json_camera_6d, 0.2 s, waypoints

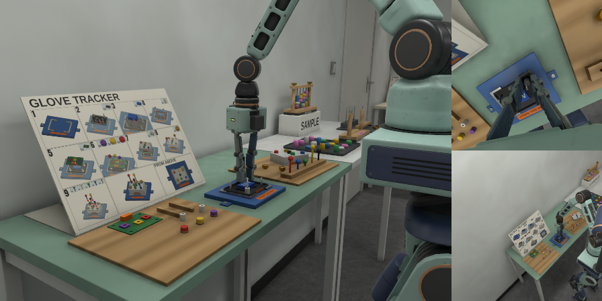R 53 63 1031, -1 98 22, 77 -13 63, 21. Base. Camera 1147, 1 -98 -22
{"arm": {"position": [0.053, 0.063, 1.031], "rotation": [-0.643, -0.177, 0.745, 0.766, -0.133, 0.629], "gripper": 0.021}, "base": [0.000, 0.000, 0.000]}

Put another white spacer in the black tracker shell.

{"arm": {"position": [0.053, 0.058, 1.030], "rotation": [-0.643, -0.176, 0.746, 0.766, -0.134, 0.629], "gripper": 0.021}, "base": [0.000, 0.000, 0.000]}
